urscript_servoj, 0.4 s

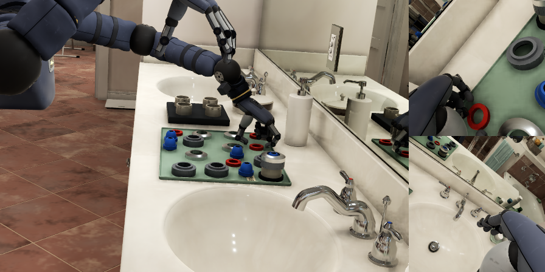R joints 88 88 -42 119 -92 102 -141, 391 -420 335, 0 0 -100, 98 -20 0, 96, tips 15 -12 123, 21 106 124, 4 106 125, -13 107 122, -28 104 102. L joints 77 21 -89 72 61 -50 31, 671 36 9, 0 0 -100, -89 46 0, 30, tips 16 -16 107, 16 -78 107, 6 -43 75, -10 -40 66, -22 -39 60. Torso joints 711. Base. Camera 202 -1426 497, 21 93 -29, 98 -19 8
servoj([1.5311, 1.5376, -0.7335, 2.0828, -1.6111, 1.7852, -2.4599]) # right
rq_move(0) # right
set_thumb([0.015, -0.012, 0.123]) # right
set_index([0.021, 0.106, 0.124]) # right
set_middle([0.004, 0.106, 0.125]) # right
set_ring([-0.013, 0.107, 0.122]) # right
set_little([-0.028, 0.104, 0.102]) # right
servoj([1.3452, 0.3682, -1.5523, 1.2510, 1.0718, -0.8675, 0.5496]) # left
rq_move(176) # left
set_thumb([0.016, -0.016, 0.107]) # left
set_index([0.016, -0.078, 0.107]) # left
set_middle([0.006, -0.043, 0.075]) # left
set_ring([-0.010, -0.040, 0.066]) # left
set_little([-0.022, -0.039, 0.060]) # left
set_torso([0.711])
set_base([0.000, 0.000, 0.0000])

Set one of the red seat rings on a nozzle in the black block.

servoj([1.3376, 0.3659, -1.5535, 1.2453, 1.0656, -0.8604, 0.5506]) # left
rq_move(178) # left
set_thumb([0.016, -0.017, 0.106]) # left
set_index([0.016, -0.076, 0.107]) # left
set_middle([0.006, -0.043, 0.074]) # left
set_ring([-0.010, -0.040, 0.065]) # left
set_little([-0.021, -0.039, 0.060]) # left
set_base([0.000, 0.000, 0.0001])
